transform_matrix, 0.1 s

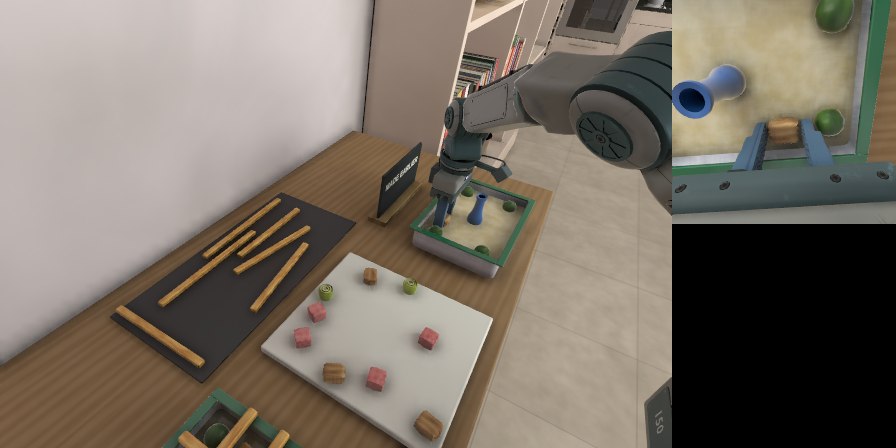R 568 -317 45, 0 0 -100, 9 100 0, 37. Base. Camera 458 387 537, 37 -70 -62, -87 -49 4
matrix: -0.996 0.086 -0.002 0.568 0.086 0.996 0.000 -0.317 0.002 0.000 -1.000 0.045; gripper: 0.037
base: 0.000 0.000 0.000

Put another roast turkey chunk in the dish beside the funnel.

matrix: -0.996 0.088 -0.001 0.568 0.088 0.996 0.000 -0.317 0.001 0.000 -1.000 0.058; gripper: 0.045
